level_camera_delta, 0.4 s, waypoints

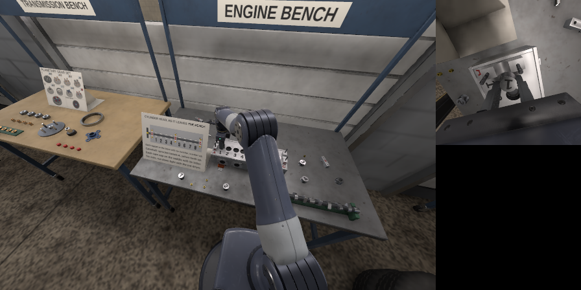R 25 651 579, 0 100 0, 25 0 97, 34. Base. Head 14 48. Camera 777, 0 75 66, 100 0 0

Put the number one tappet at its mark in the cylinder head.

R500508500500500500466 B500500500
